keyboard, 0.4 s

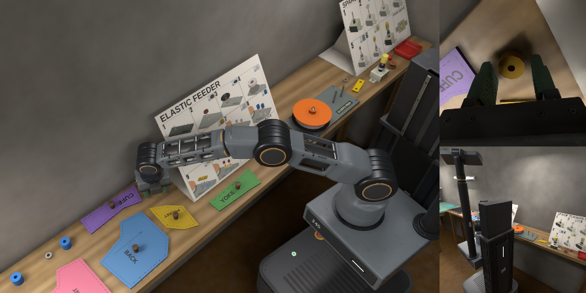R -200 1089 775, -4 99 16, 95 -1 30, 47. Base. Camera 1906, 0 75 66, 100 0 0

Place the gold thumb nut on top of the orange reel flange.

> f1 x40
